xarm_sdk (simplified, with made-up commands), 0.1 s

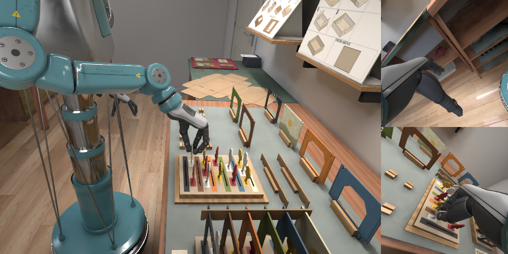R 363 -354 926, 2 -5 -100, 93 -36 4, 2, tips 14 36 126, 21 50 125, 4 55 125. L 144 310 718, -1 0 -100, -100 0 1, 96, tips 15 12 123, 21 -106 124, 4 -106 125. Base. Camera 211 -911 1317, 21 85 -49, 98 -21 5
right.set_servo_cartesian([362.5, -353.7, 926.3, 177.9, 2.5, 69.1])
right.set_gripper_position(14)
right.move_thumb(14.1, 35.9, 125.6)
right.move_index(21.0, 49.9, 125.4)
right.move_middle(4.3, 54.9, 125.3)
left.set_servo_cartesian([144.3, 310.0, 717.7, 179.3, 0.0, -90.1])
left.set_gripper_position(850)
left.move_thumb(15.2, 12.0, 123.1)
left.move_index(21.2, -105.7, 124.2)
left.move_middle(4.1, -106.2, 125.3)
base.move(0.0, 0.0, 0.0)

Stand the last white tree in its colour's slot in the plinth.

right.set_servo_cartesian([362.4, -353.8, 925.8, 177.9, 2.5, 69.1])
right.set_gripper_position(50)
right.move_thumb(14.1, 34.0, 125.6)
right.move_index(21.0, 54.1, 126.5)
right.move_middle(4.3, 57.1, 125.4)
left.set_servo_cartesian([144.4, 309.7, 717.6, 179.3, 0.0, -90.1])
base.move(0.0, -0.1, 0.0)
